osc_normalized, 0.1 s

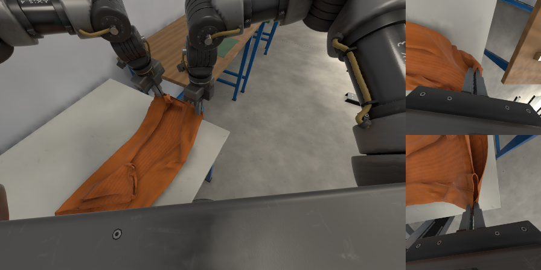R 476 -22 169, -8 6 -100, 80 -59 -10, 5. L 586 130 169, 17 -13 -98, 78 -59 22, 3. Base. Head -5 58. Camera 119 -6 572, 53 -5 -85, -9 -100 0

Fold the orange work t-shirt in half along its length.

[-0.031, 0.022, 0.046, 0.007, 0.010, 0.001, 0.97, -0.032, 0.028, 0.043, -0.012, -0.009, 0.000, 0.97, 0.000, 0.000, 0.000, 0.000, 0.000]
